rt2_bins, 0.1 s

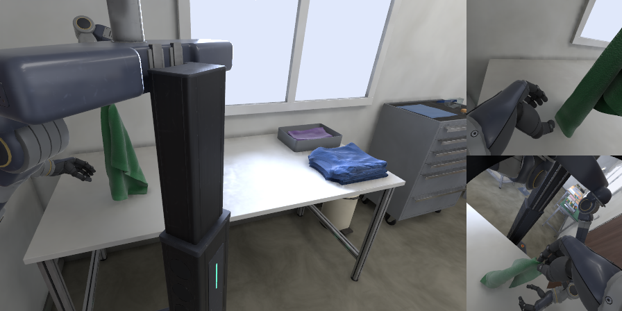R 380 -186 1247, -1 -1 -100, -81 59 0, 0, tips 18 43 124, 24 56 125, 4 50 127, -12 47 122, -28 49 109. L 458 -116 945, -55 -49 -67, -66 75 0, 42, tips 15 -18 124, 21 -75 125, 4 -75 125, -13 -76 121, -28 -78 109. Base. Camera -403 416 1491, 37 -81 -46, -90 -44 4

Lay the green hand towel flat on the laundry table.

0 128 128 128 128 128 128 255 128 128 128 128 128 128 128 128 128 128 128 128 128 128 128 128 126 126 128 126 118 143 128 128 128 128 128 128 128 128 128 128 128 128 128 128 128 128 128 128
